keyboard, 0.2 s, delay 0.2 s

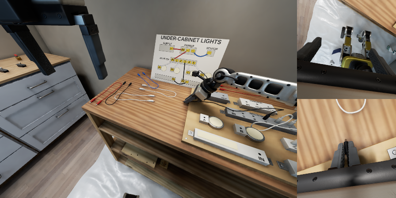R 220 376 419, -41 87 26, 54 1 84, 11. L -149 86 186, 0 100 0, 99 0 -15, 110. Base. Head 8 41. Camera 399, 0 66 75, 100 0 0

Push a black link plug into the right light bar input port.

R> d12 r17 s12 k2 e8 l2 x11
